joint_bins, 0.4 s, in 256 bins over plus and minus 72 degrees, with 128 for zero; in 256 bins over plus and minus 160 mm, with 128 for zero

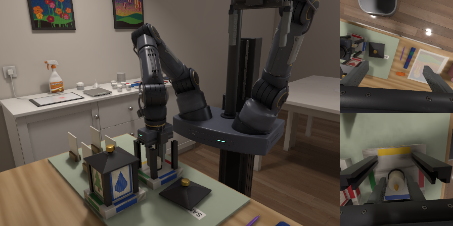R joints -14 54 15 81 -36 61 -32, 514 -12 63, 0 -2 -100, -98 20 0, 40. L joints -12 19 2 49 -22 115 5, 455 266 448, 0 0 -100, 0 100 0, 110. Torso joints 504. Base. Camera 1089 487 479, -75 -58 -31, -60 80 -1

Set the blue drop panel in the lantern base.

128 126 129 128 129 129 128 106 128 128 128 128 128 128 128 255 128 128 128 128
